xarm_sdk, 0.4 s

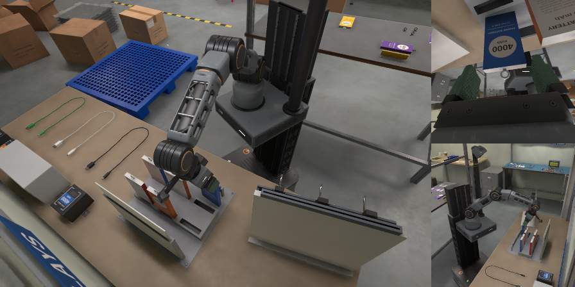R 471 309 184, -33 -11 -94, 32 -95 0, 86. Base. Camera 596 670 786, -29 -57 -77, -84 53 -7
arm.set_servo_cartesian([470.6, 309.4, 183.9, 179.8, 20.3, 18.6])
arm.set_gripper_position(775)
base.move(0.0, 0.0, 0.0)

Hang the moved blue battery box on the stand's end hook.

arm.set_servo_cartesian([465.4, 308.5, 179.0, 179.9, 20.2, 18.3])
